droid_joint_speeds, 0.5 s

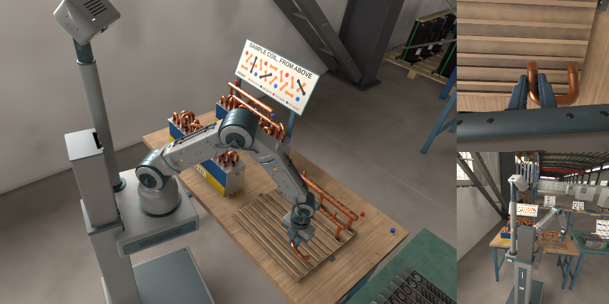R joints 47 42 8 102 -5 34 -56, 463 -338 67, 6 1 -100, 32 -95 1, 15. Torso joints 536. Base. Camera -142 -850 1097, 38 67 -64, 89 -45 6

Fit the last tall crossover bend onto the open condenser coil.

[-0.60, 0.08, -0.38, -0.10, -0.40, 0.48, 0.43, 1.00, 0.000, 0.000, 0.000, 0.000]
